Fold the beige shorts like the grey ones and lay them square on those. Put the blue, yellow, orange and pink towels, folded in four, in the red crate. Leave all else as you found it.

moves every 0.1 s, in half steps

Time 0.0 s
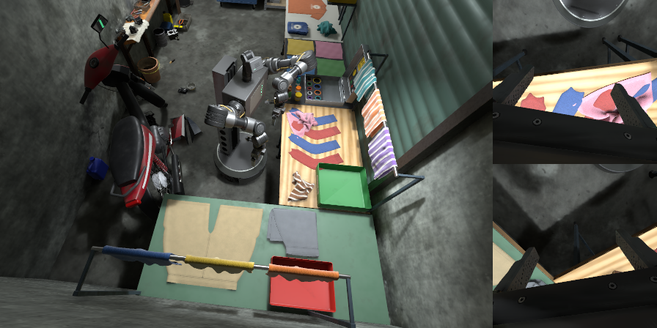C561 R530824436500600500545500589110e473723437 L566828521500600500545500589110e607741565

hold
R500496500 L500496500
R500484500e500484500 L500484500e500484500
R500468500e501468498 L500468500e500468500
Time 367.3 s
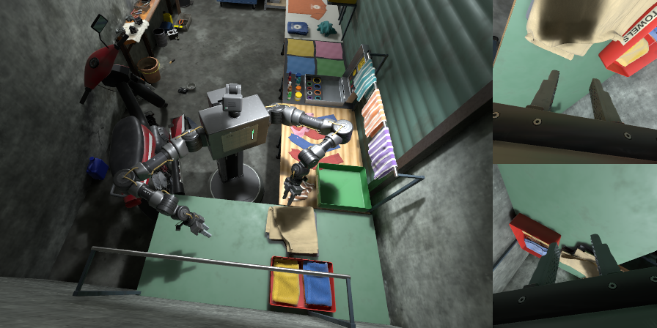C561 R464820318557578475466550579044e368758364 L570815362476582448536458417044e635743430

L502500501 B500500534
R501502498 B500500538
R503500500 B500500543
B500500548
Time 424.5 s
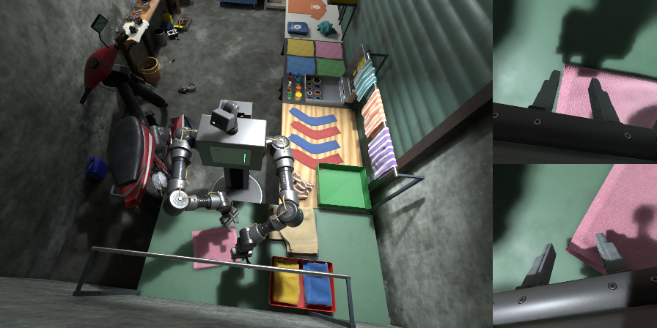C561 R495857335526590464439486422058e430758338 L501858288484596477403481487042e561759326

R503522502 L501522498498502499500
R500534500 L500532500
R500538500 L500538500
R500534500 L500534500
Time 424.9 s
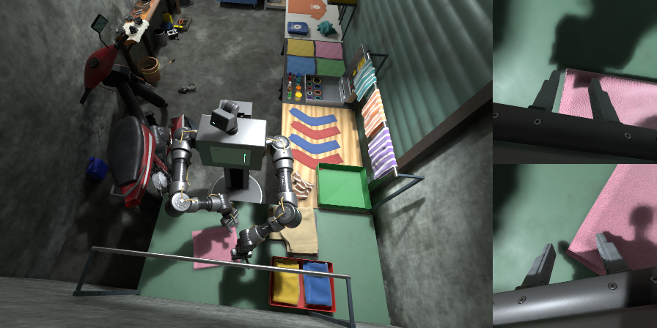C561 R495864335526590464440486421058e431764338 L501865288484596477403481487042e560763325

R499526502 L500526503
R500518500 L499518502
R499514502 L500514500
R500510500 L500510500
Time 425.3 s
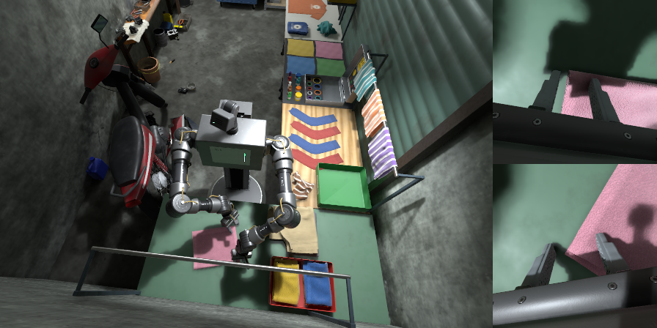C561 R495867335526590464440486421058e431768338 L501868288484596477403481487041e559766325

hold
hold
R498504496499500502491 L497508500500500503495
R496504492495500504483 L496506499500500507490
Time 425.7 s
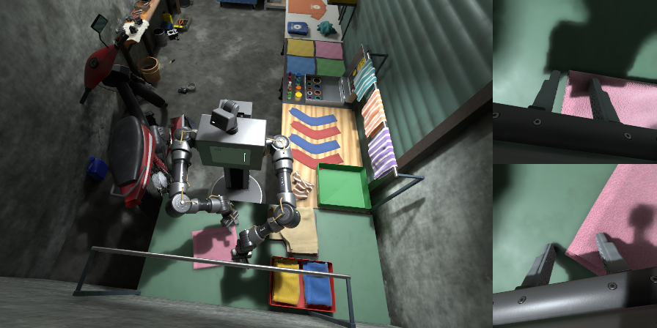C561 R495868335526590464440486421053e430768338 L502868288484596476403481487040e559767325

R493504490494500505500 L493508500500500510500
R492502487492500507487 L490506497499500512495
R492504487490500507500 L490506497499500514500
R494502488489500509491 L485508497499502519493
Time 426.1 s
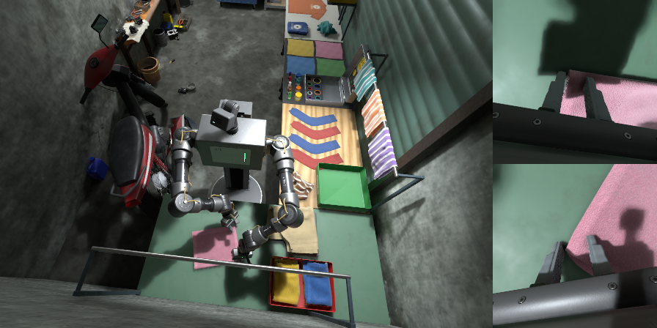C561 R494868334522588459441479422027e433768338 L500868289476594476405473487022e563768326

R491504486485502511500e535508503 L490508497499500519500
R492504487482502514494e536524504 L492508497497500520496
R492506487478500516500e546534509 L491508496496500522500
R494506488477500518497e559536514 L485510497496500522496
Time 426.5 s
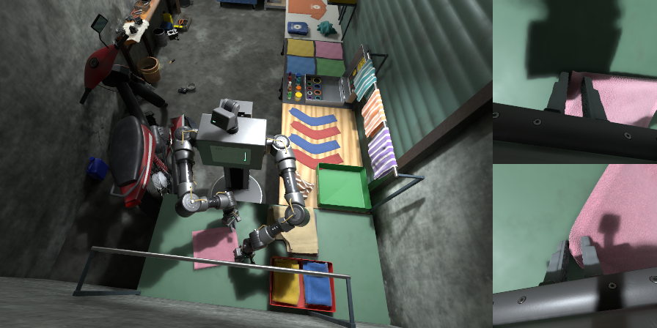C561 R493867332515585450443466425019e441771339 L500868289466591474408462488020e571771327

R494508488477500518500e567530514 L484512495498500523500
R495508489481500516492 L489512495499500522492
R494508488487500511500 L489512495
L490510493500500507500
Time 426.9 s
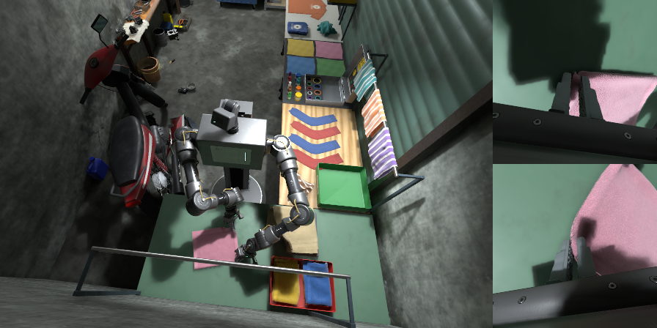C561 R492867332506579439448450431008e452774342 L499867289455585474414451488013e578774328

L489510495499500504494
L489510495499500502494
R498506493
hold
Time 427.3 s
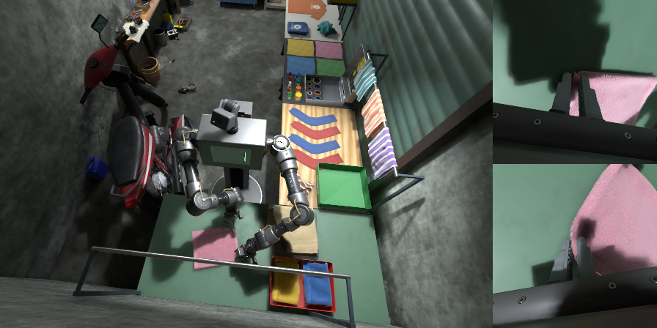C561 R492867332506579439448450431008e453775342 L499867289455585473414451489012e578774328

hold
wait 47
R496494492501504496500 L492498494
R493478492504510491500 L489484495499500502500
R491460496506516485500e484456495 L488464493498500499500
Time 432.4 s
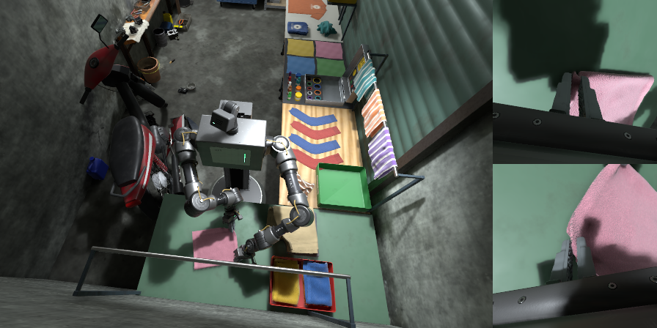C561 R492866331507579440444453432008e451773341 L498867288454585473414450489012e578774328

R487448501507518483500e482434494 L490446497497500498500
R485444504509520481500e476432492 L484440498495502496500
R479448502509520481500e469434495 L481446499498500496500
R471450496509522481500e462430497 L470450493498500496500
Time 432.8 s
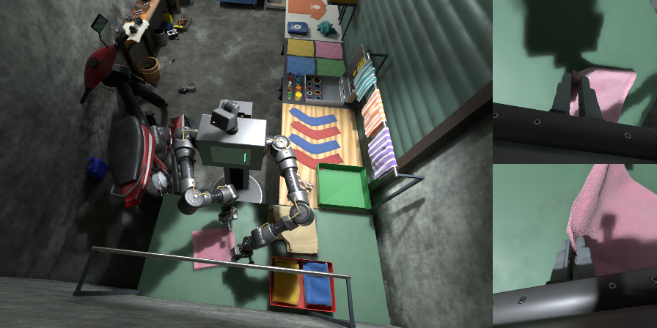C561 R489855331509582443430465439007e446760340 L495855287456585471413452490012e576766327

R462454495509522481495e448440497 L461454492498500496500
R458460497509522481500e434456496 L458460494498502496500
R454466496509520481500 L455464494498502496500
R451470496509520481500 L452470495498500496500e451474496
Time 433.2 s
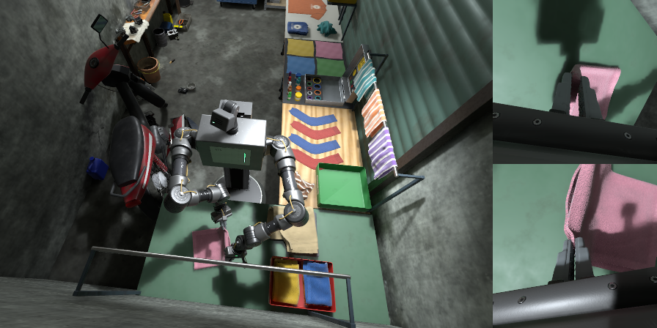C561 R479845330512584447416480450004e434749339 L485846286458586471411454492012e568760326

R448474494509522481500 L449472492497500498500e444478496
R445480494510522480500 L447478491495500496500e444480499
R446484496509520481500e397506509 L449484492
R465490497504512488500e428514507 L465490494498500499500
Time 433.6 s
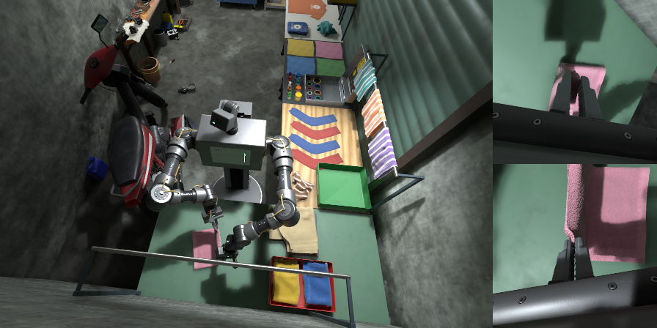C561 R468841329515585450408494462004e414747340 L475842284460586469411456493012e557756326

hold
hold
R504500501502500501500
R502500501
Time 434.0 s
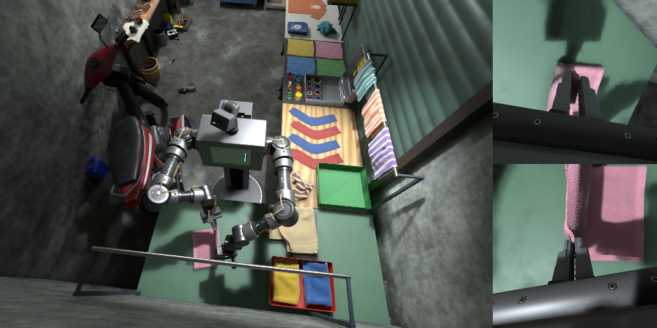C561 R468841328516585450407495462004e410749341 L474842284460586469411456493012e555756326

hold
hold
hold
hold
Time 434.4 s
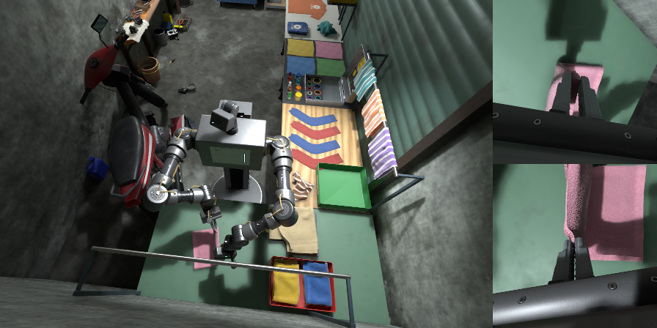C561 R467841328516585450407495462004e410749341 L474842284460586469411456493012e555756326

hold
hold
L500500500
hold
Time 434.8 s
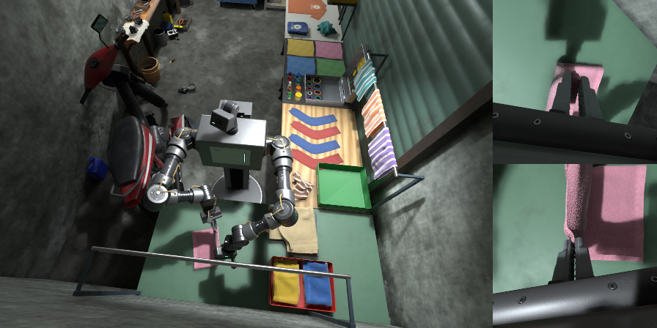C561 R467841328516585450407495462004e410749341 L474842284460586469411456493012e555756326

hold
R478500499503508492500 L478500496498500499500
R454502496506518485500 L456502493498502496500
R438506494510522480500 L439506492496502495500
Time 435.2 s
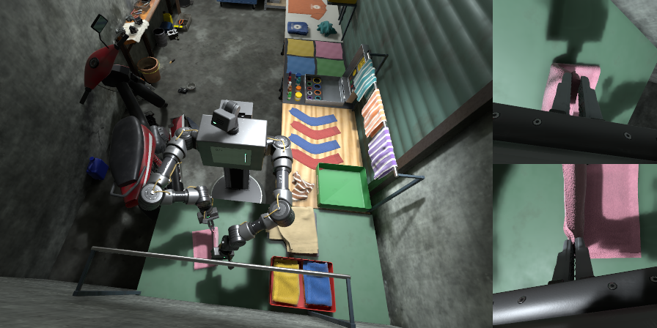C561 R462841328517585451405502470004e402750342 L469842283461587469410457494012e550756326

R435512495511522478500 L437510491496500495500
R442516495510522480500 L443512490
R449518495508522479500 L450516491497500498500
R454524496508522479500 L454524491495500496500
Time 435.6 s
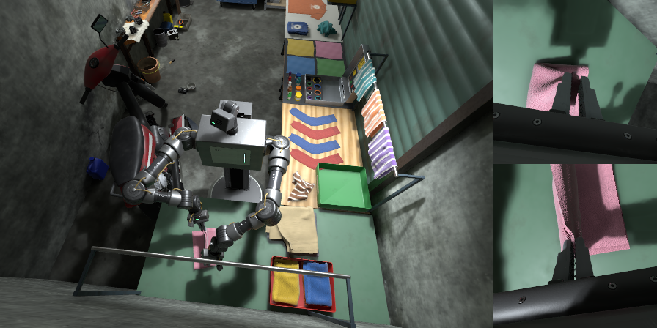C561 R450845326523586453403518486004e380758350 L457845281463587467409459495012e536760328

R454534499510522480500 L456532493495500496500
R457542498511524478500e430548548 L458538494495500496500
R466546500511524478500 L465544494495500496500
R474550501511524478500 L475548494495500496500
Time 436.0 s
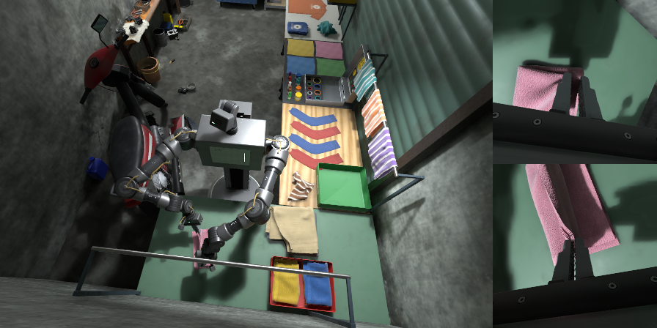C561 R442853326528585455406533504004e366768360 L449854280466587465408462496012e525767331

R482554501511524478500 L484550495497502498500
R489546502509520481500 L489544495497500498500
R493536502505514486500 L495534496497500498500
R498520503503508492500 L500518497e495526504
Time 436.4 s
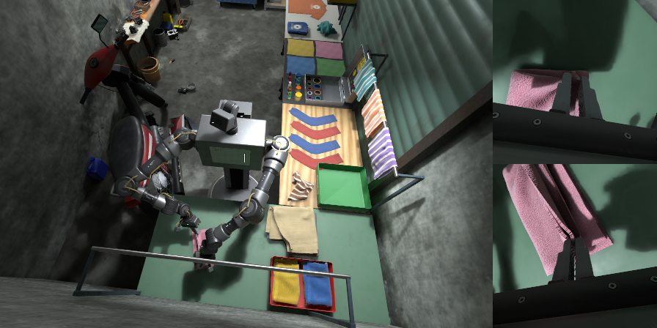C561 R439861325532584455411543517004e359778367 L447861280467587464407463497012e518774334

L501506498e502514501
R504502505
hold
R502502504
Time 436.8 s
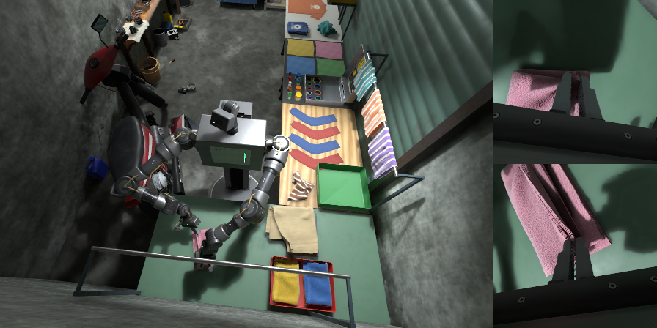C561 R439862325532583455412544518004e359779368 L447862280467587464407463497012e518776334

hold
R498502503
R495502504 L500500497
R489502502 L495500496
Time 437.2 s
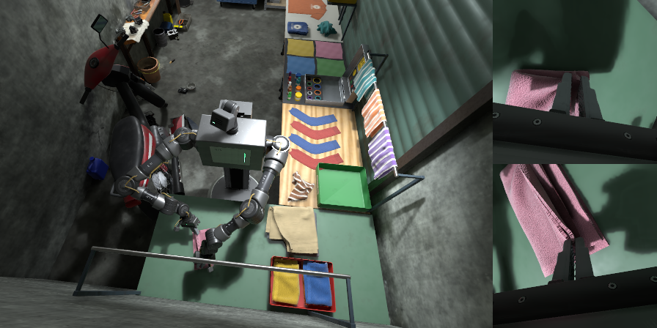C561 R438862325532583455412544518004e358779368 L446862279467587464407463497012e518776334

R486502502502498501510 L492502497500500500504
R486502502503498500504 L492500497
R489502502503498500506 L492500497500500500510
R494500498500500500500 L493500500
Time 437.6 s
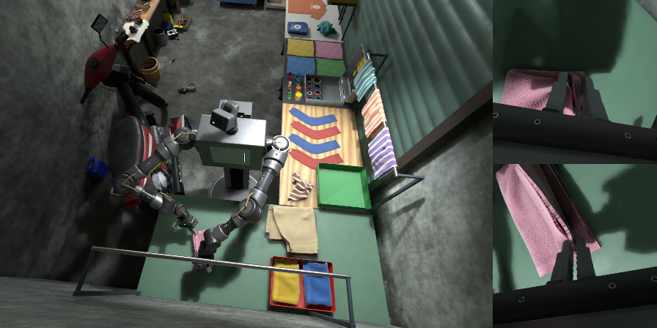C561 R435862325532584456412544518012e356779371 L445862279467587464407464497022e516777335

R496498499500500500514 L493500500500500500497
R496498499 L492500501
R493498500500500500504 L492500501500500500505
R491496499 L491496499500500503500
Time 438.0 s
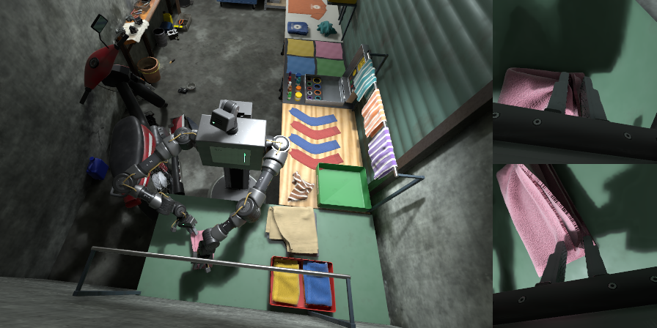C561 R434862325532584456412544518025e355778371 L443862279467587464407464497019e514777336

R488492499500500500504 L490490497500500507510
R490486497 L490484497499500509500
R491478499 L491478499497500510500
R496466502e494470501 L495466504
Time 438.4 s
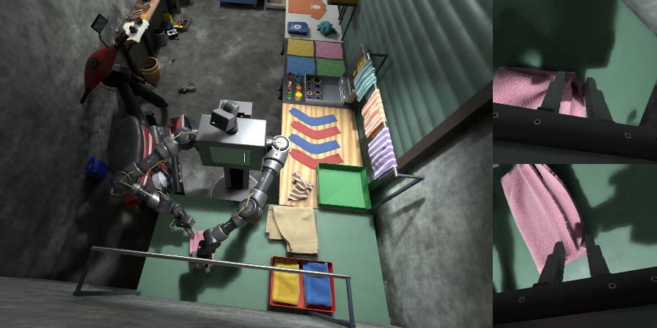C561 R432859325532584456412544518029e354776373 L441859279462585463409458498029e516776335

R501456506500500500503 L501456506499500504503
R502454507 L504454505
R504462508 L505462506
R502476504 L504476505
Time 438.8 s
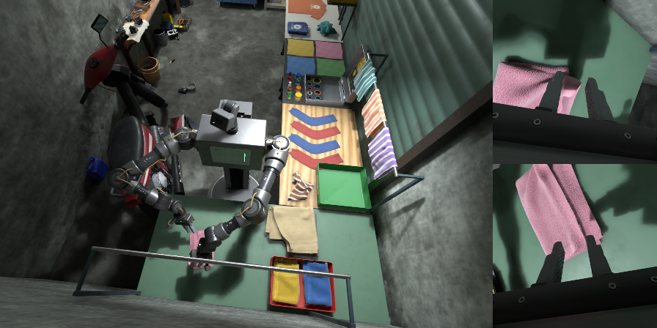C561 R433850326533584456412544518032e353770373 L442850280461584463410457498032e520770332

R503490500 L500490503
hold
hold
hold
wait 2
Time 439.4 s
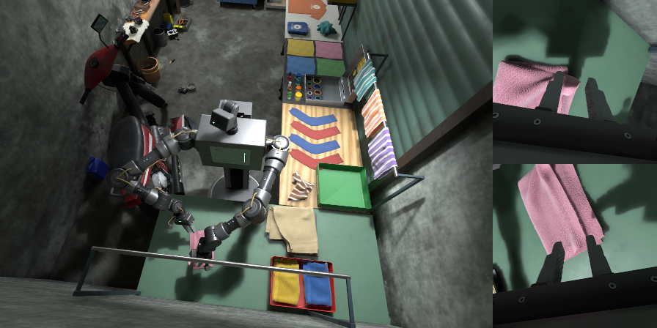C561 R433850326533584456412544518032e353769373 L442850280461584463410457498032e521769332

hold
hold
L494504505502498494496
L489506512504496488500
L489504512503498490500e468512516
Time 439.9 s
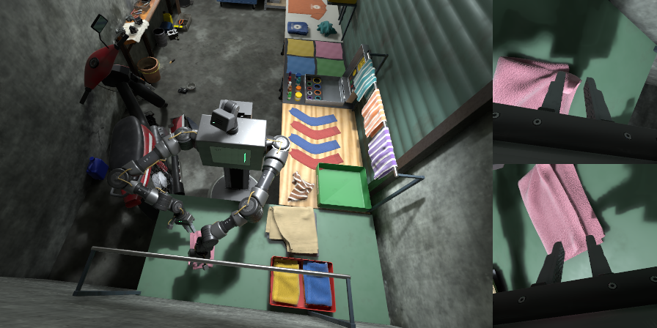C561 R433850326533584456412544518032e353769373 L440851281465587464408462496028e517769334

Le492528504
L503502500e508538499
Le510540500
Le509540501
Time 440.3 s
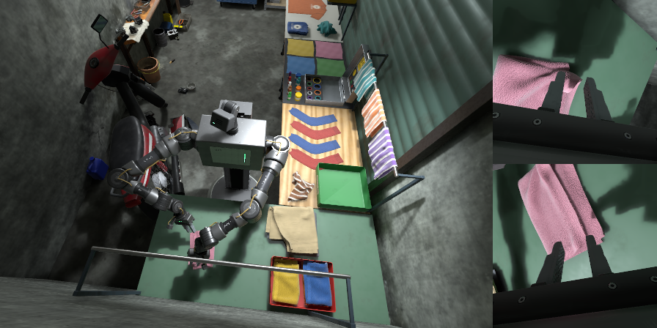C561 R433850326533584456412544518032e353769373 L440851281466587464408462496028e517776335

Le505538504
Le502536504
Le504538505
Le502540507
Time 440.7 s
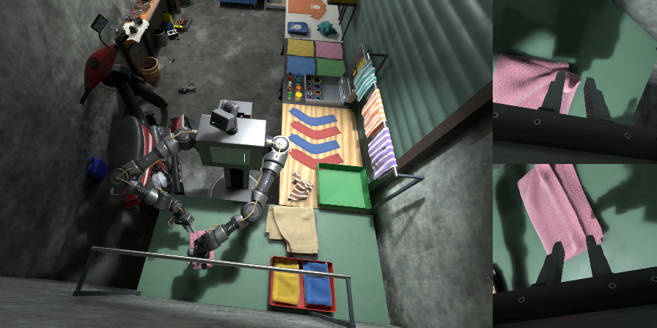C561 R433850326533584456412544518032e353769373 L440851281466587464407462496028e518784336

Le504538508
Le503538510
Le501542513
Le499542514
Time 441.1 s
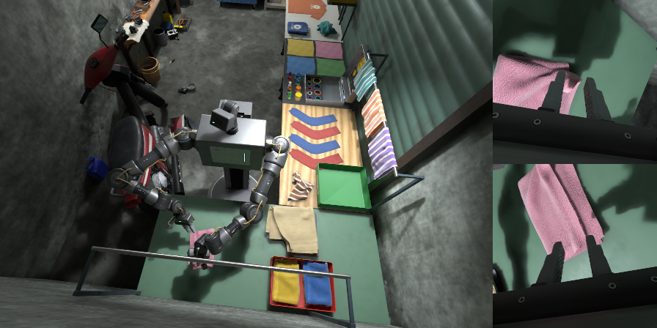C561 R433850326533584456412544518032e353769373 L440851281466587464407462496028e518792338

Le498544516
L496504502500498493492
L489514509504496481500e442478522
L486514512504494478491e431460524
